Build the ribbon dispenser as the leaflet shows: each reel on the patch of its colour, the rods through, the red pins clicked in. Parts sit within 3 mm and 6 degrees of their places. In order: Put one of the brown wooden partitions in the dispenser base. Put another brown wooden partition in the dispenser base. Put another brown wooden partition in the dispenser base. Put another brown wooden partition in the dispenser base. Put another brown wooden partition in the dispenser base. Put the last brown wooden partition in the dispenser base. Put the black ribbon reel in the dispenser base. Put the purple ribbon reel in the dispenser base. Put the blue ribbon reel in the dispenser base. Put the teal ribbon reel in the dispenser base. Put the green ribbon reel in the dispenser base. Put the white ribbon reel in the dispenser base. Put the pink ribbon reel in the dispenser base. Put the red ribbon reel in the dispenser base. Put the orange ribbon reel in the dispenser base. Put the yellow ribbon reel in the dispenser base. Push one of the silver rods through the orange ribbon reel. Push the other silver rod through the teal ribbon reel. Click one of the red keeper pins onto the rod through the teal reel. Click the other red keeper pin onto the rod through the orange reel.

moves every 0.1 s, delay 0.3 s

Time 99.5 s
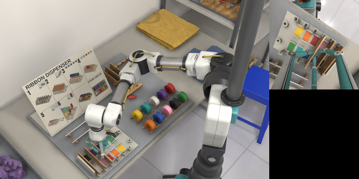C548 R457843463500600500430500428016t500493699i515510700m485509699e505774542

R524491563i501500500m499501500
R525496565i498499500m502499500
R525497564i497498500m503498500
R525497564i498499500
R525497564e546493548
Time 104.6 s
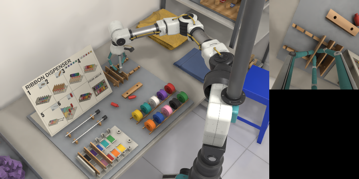C548 R474846602500600500430500429013t500494700i514509700m486509700e566763599

Rt500506497i498490497m502490498
R501491499
R501479499
R504469491
R511468477
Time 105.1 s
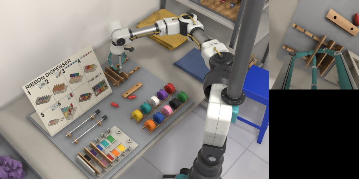C548 R474846602500600500430500429012t500494699i514508699m487508700e566763599

R517474461
R523482449e517492505
R526488442
R527491438
R524492436
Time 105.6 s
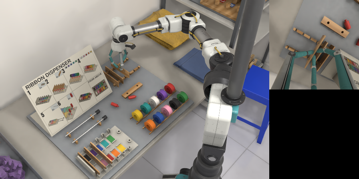C548 R476836597500600500430500429012t500493699i513506699m486506699e569760600

R520493434
R513494433
R507495432
R500495432e469503492
R494496432
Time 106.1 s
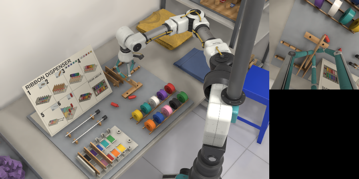C548 R487832571499600501430500429012t500493699i513506699m486506699e574759601

R488496433
R485498433
R482497434
R481497434
R481497434
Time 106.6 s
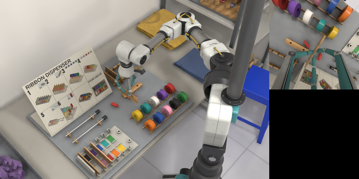C548 R487831543500600501430500429012t500493699i513506699m486506699e560761597

R482498434e450505467
R482498434e452503464
R482497435
R482497434
R482498434
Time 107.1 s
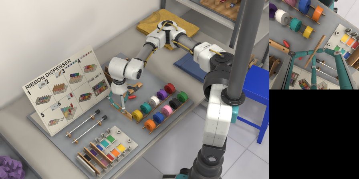C548 R479830515500600500430500429012t500493699i513506699m486506699e536765585

R481499435
R480502436
R480507443
R481513456
R486514472
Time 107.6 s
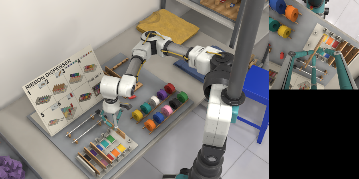C548 R471830487500600501430501429012t500493699i513506699m486506699e517766565

R492509486
R497503495
hold
hold
R500502499502500500500
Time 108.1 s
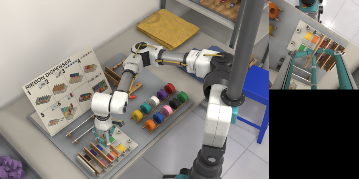C548 R463834470500600500430501429012t500493699i513506699m486506699e507769550

R499506498505501499500
R499512497e494500489
R500517498
R501521498501500500500
R501522500
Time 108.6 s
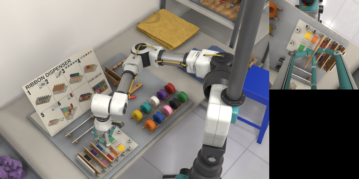C548 R463835470500600502430502429012t500493699i513506699m486506699e507769549

R501516499
hold
R501502499
hold
hold
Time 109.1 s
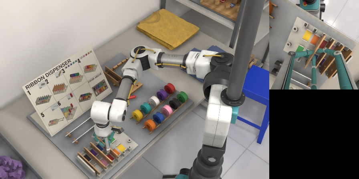C548 R463844470501600505429504429012t500493699i513506699m486506699e506772547

Rt500502500i500501501m500501500
Rt500500501i500500501m500500501
Rt500499500i501500500m499500500
R500497499t500499499i502500499m498500499
R501485500t500498499i503500499m497500499
R502471504t500497500i503501500m497501500
R508467521t500489500i506504500m494504500
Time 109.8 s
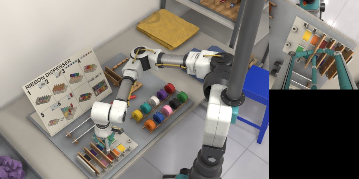C548 R463844470501600505429504429014t500492700i514508699m486508700e507773547

R514473540m496503500
R519483557t500493500i502502500m499502500
R522490563499500500500i499500500m501500500e537492556
R523495565i498499500
R523497566i498500501
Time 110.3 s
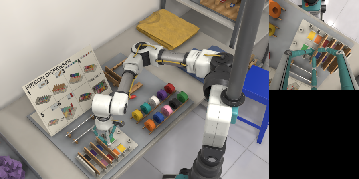C548 R465835476501600505429504429031t500481699i520511699m480511699e509769553

R523497566i499500501
R523497566
R523497565500500500500
R523497565
R523497565
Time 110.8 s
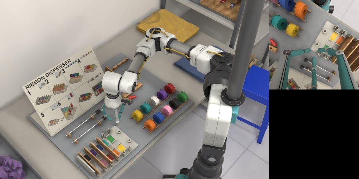C548 R474833504500600503429503429031t500479699i519511700m481511699e526766576

R522496565499500500500e559488532
R521497566
R519497567
R513498567
R506498568
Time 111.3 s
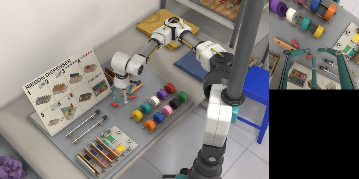C548 R483832533500600502429502429030t500479699i519511700m481511699e550763593

R494499567500500500500
R484500566
R473501562
R466502559500500500500e486498497
R461502556
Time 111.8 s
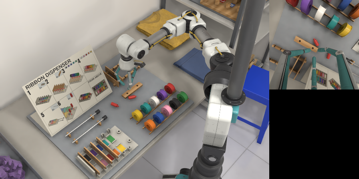C548 R487832562500600501429501429030t500479699i519511700m481511699e570759600

R461504553
R468510542
R478516529
R489514514
R496508505
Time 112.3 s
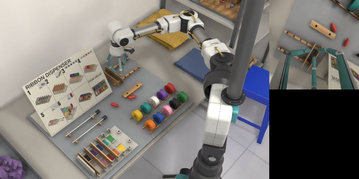C548 R473833587501600500429500429030t500479699i519511700m481511699e564759599

R500501500500500501500
hold
hold
hold
hold
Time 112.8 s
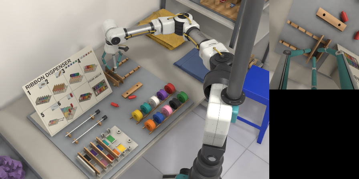C548 R467838595500600500430501429030t500479699i519511700m481511699e559761597

hold
R500498498
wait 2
R501506499
R502514499
R502520500
R502519501
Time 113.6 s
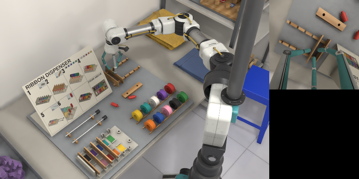C548 R467838595500600500430500429030t500479699i519511700m481511699e559761597

hold
R502505499
hold
hold
hold
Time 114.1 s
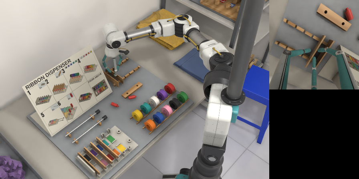C548 R467845596500600500429500429030t500479699i519511700m481511699e559764597

Rt500504502i495497500m505497501
Rt500504501
Rt500506500m505498500
Rt500508499
Rt500507499
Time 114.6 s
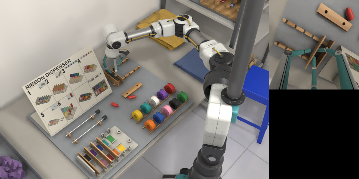C548 R468845596500600500429500429025t500481701i516509700m483509700e560764597

Rt500507499
Rt500507499
Rt500505499
Rt500507499i499499500m500498500
Rt500508498i499497500m500497500
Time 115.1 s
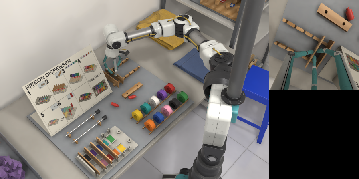C548 R468845596500600500429500429014t500492699i514508700m487509700e560764597

Rt500509497i499496499m500495499
Rt500509496i499494498m500494499
Rt500508497i498493498m500492499
Rt500507497i498491498m500491499
R501492499
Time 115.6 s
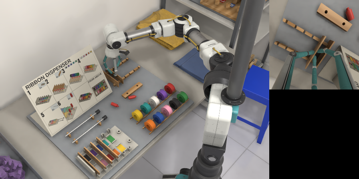C548 R468845596500600500429500429012t500496699i514509700m486509700e560764597

R501479499
R505470492
R514468480e512486506
R525474466
R534481455
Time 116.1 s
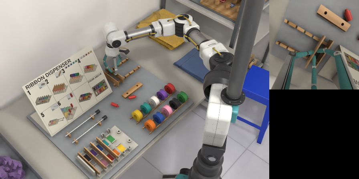C548 R468842596500600500430500429012t500494699i513507699m486507700e560763597

R538488448
R538491445
R534492442
R528493438
R520494435
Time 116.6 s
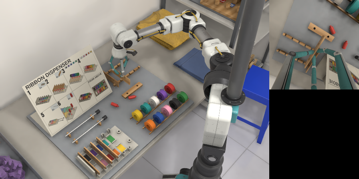C548 R479833580499600501429500429012t500494699i513507699m486507700e568759600

R511495433
R503496432e470504492
R495496432e461504488
R490497432
R486497433
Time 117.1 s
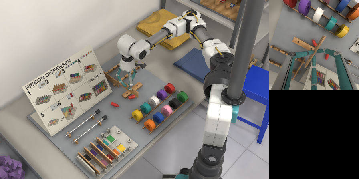C548 R488831554499600501429500429012t500494699i513507699m486507700e569760600

R486498433
R485497433
R485497433e449506469
R485497434e450504466
R485497434e452503463
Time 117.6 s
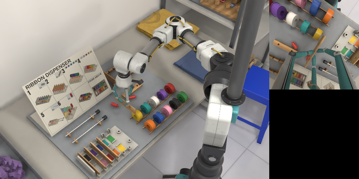C548 R484830525500600500429500429012t500494699i513507699m486507700e549763592

R485497433e454504460
R485499433e456504457
R484502434
R483507443
R483513456
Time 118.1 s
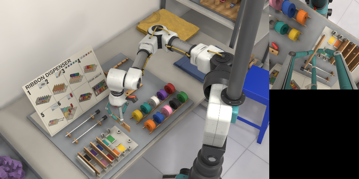C548 R477830497500600500429500429012t500494699i513507699m486507700e527765577

R486514472
hold
hold
hold
R501499499
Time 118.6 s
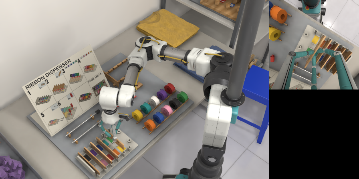C548 R470834478500600500429501429012t500494699i513507699m486507700e512768559

hold
R501500498
R501502498501499500500
R502505498502498500500
R501510498
R501516498
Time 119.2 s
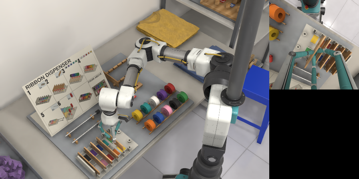C548 R470835477500600500429500429012t500494699i513507699m486507700e512768558

R501521499501500500500
R501522499
R501516499
hold
hold
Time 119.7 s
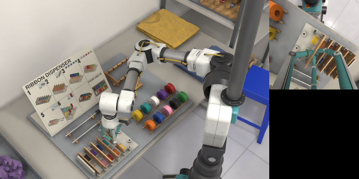C548 R470841477500600502431501428012t500494699i513507699m486507700e512771557

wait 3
Rt500502499i500501500m500501500
Rt500501500i500501500m500501500
Rt500499500i501500500m499500500
R500497499
R501484500t500498500i502500500m498500500
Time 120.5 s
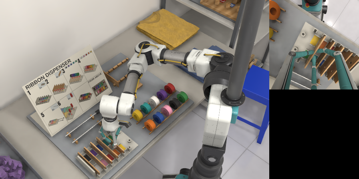C548 R470844477500600502431502428012t500493699i513508699m486507700e512773557

R502471505t500498500i503501500m497501500
R507467522t500493500i505502500m495502500
R512473542t500488500i507504500m494503500
R516484558i504502500m497502500e536487549
R518490566i500501500m501500500
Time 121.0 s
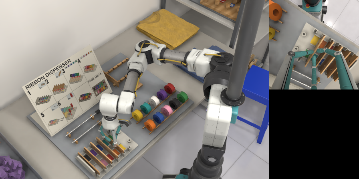C548 R470840477500600502431501428017t500491700i515509699m484509700e512771557

R519495568i497499500
R520497567
R520497567i499499500
R519497567500500500500
R519497568
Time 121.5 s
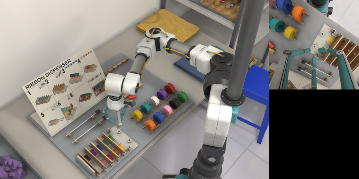C548 R476833500500600502431501428031t500479700i520512699m481511700e526766576

R519497568
R518497568500501499500e558488528
R517497568e555487523
R511498568
R502498568500500500500
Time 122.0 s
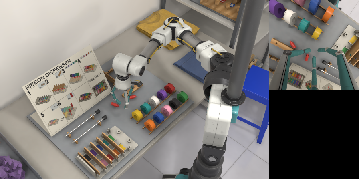C548 R484832530499600501431501428030t500479700i519511699m481510700e550763593

R489499566
R476500564
R464501558
R455502552
R449502547e466501490
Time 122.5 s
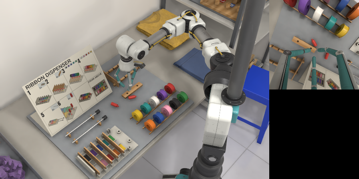C548 R487832559500600500430500428030t500479700i519511699m481510700e569759600

R449504543
R458510534501501501500
R472516523
R486514512
hold
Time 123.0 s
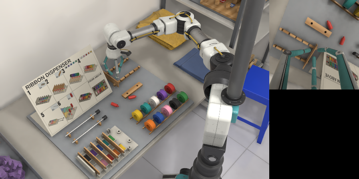C548 R468833582501600500430500428030t500479700i519511699m481510700e559759597

hold
hold
hold
R501508499
R501515499
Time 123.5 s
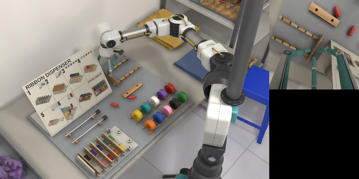C548 R460838589500600500430500429030t500479700i519511699m481510700e553761594

R502521500
R502518500
R502512500
hold
hold
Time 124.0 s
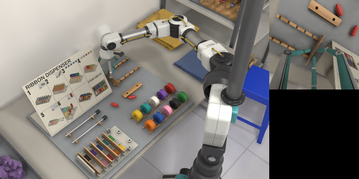C548 R461842589500600500430500429030t500479700i519511699m481510700e553763594

hold
Rt500504501i495497500m505497499
Rt500505501m505497500
Rt500506500m504498500
Rt500508499
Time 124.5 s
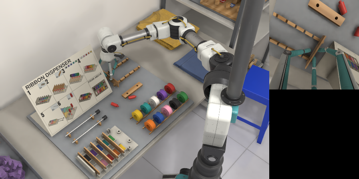C548 R461846589500600500430500429030t500479700i518511699m482510700e553765594

Rt500508499
Rt500508499
Rt500506499
Rt500507498
Rt500509497i499498500m501498499
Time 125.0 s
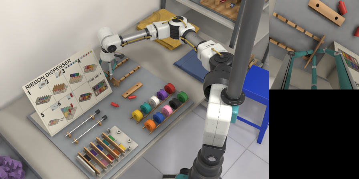C548 R461846589500600500430500429015t500491700i514508699m486508700e553765594

Rt500510497i499497500m501497499
Rt500509497i498495500m501495499
Ri498493499m502493498
Rt500508496i498491498m502490498
hold
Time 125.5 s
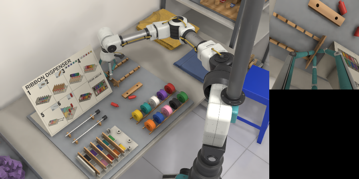C548 R461846589500600500430500429012t500496699i514510700m486510700e553765594

R501491499
R501479499
R507469493
R519468483e516487508
R533474471e525488511
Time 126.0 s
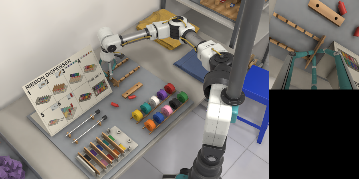C548 R461845589500600500430500429012t500495699i513508700m486508699e553764594

R544482462
R549488456
R550491452
R544492448
R537492443
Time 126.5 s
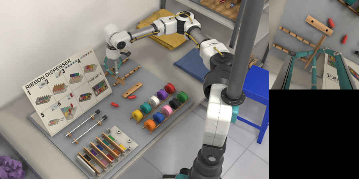C548 R472834580499600501430500429012t500495699i513508700m486508699e561760598

R528494438
R518495434e485502496
R508496432e472503492
R498496431e461504488
R493496431e455506484
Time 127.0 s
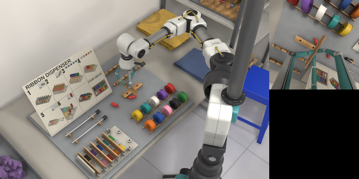C548 R488831557499600501430500429012t500495699i513508700m486508699e570759600

R490497431e451507480
R490497431
R489497431
R489497431499500500500
R489497431
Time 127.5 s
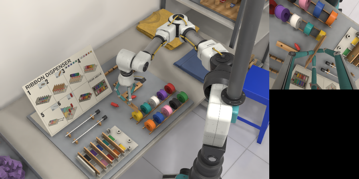C548 R487830528500600501430501429012t500495699i513508700m486508699e553761594

R489499432
R488501432
R487506441e461506460
R485513454
R487514471
